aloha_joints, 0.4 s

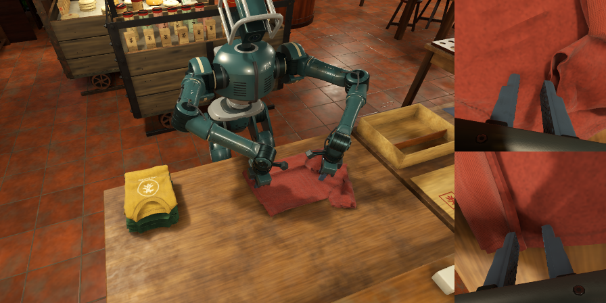R joints 98 24 -113 83 -65 82 -37, 453 -115 828, -31 0 -95, 95 -1 -31, 27. L joints 96 27 -110 76 -73 82 -77, 508 151 829, -18 0 -98, -83 54 15, 25. Torso joints 313. Base. Camera 1132 -439 1691, -70 22 -68, 31 95 -2
[1.676, 0.463, -1.921, 1.332, -1.273, 1.427, -1.339, 0.22, 1.710, 0.418, -1.980, 1.443, -1.134, 1.428, -0.654, 0.25, 0.313, 0.000, 0.000, 0.000]

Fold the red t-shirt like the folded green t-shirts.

[1.704, 0.465, -1.917, 1.340, -1.332, 1.376, -1.312, 0.31, 1.753, 0.431, -1.980, 1.474, -1.227, 1.356, -0.621, 0.31, 0.313, 0.000, 0.000, 0.000]
